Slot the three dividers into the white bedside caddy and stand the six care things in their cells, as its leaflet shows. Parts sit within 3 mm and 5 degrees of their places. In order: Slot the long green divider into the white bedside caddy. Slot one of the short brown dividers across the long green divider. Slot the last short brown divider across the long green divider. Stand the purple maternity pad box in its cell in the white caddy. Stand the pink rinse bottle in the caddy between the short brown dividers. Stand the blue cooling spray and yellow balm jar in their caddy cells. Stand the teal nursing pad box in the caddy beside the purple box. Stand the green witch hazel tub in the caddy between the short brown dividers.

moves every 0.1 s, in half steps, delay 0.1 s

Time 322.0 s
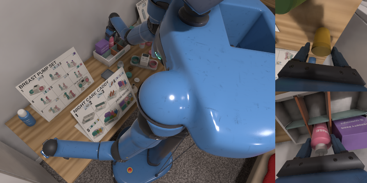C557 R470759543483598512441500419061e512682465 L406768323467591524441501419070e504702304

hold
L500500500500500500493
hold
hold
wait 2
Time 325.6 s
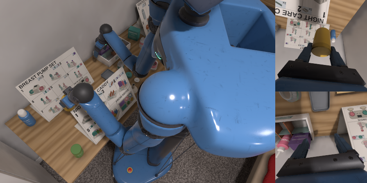C557 R457737484476596515449500414083e526703421 L437691358452581533442498419057e512703312

hold
hold
L502498500 B504506500
B510518500
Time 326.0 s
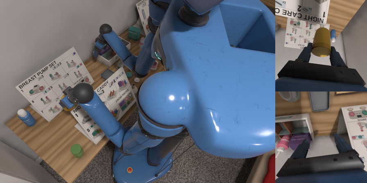C557 R457737484476596515449500414083e526703421 L437691358452581533441498419057e512703312

B517530499
B522540499
B527547499
B529551499
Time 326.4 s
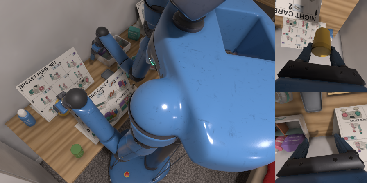C557 R450738474475596514449499414083e518703410 L431691349452581532441498419057e504703301

B529551499
B527547499
B523541499
B518532500
